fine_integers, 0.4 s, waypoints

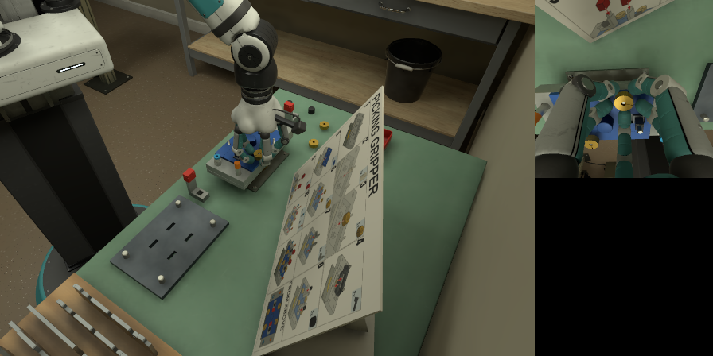R 460 396 81, 0 0 -100, -58 -82 0, 30, tips 0 -23 147, 22 -8 147, 14 19 146, -13 19 147, -22 -7 147. Base. Camera 961 76 636, -56 38 -73, 58 82 -2
46039,39620,8144,29930,-9542,-75,3040,0,-2281,14667,2214,-829,14672,1423,1887,14639,-1267,1937,14665,-2221,-724,14652,0,0,0

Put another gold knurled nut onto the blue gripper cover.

46049,39666,9062,29964,-9407,-82,3123,0,-2314,14658,2227,-813,14689,1389,1873,14651,-1437,1952,14679,-2202,-739,14666,13,-1,0
